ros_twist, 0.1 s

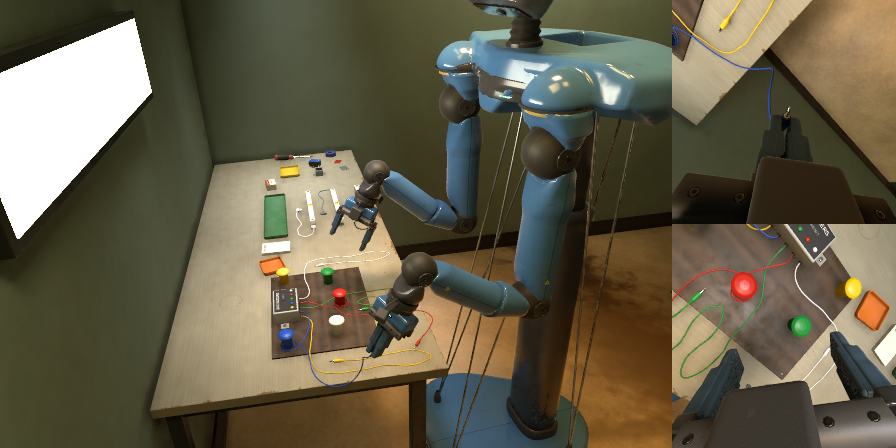R 418 -241 947, 43 -3 -90, 71 -60 36, 94. L 470 224 914, 45 -5 -89, -45 85 -27, 7. Base. Camera 695 1098 1706, -16 -87 -46, -97 22 -7

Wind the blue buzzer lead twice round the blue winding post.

right_twist: {linear: {x: 0.000, y: 0.000, z: 0.000}, angular: {x: 0.00, y: 0.00, z: 0.00}}
right_gripper: {position: 0.094}
left_twist: {linear: {x: -0.141, y: -0.146, z: -0.054}, angular: {x: 0.00, y: 0.00, z: 0.00}}
left_gripper: {position: 0.000}
cmd_vel: {linear: {x: 0.000, y: 0.000}, angular: {z: 0.00}}
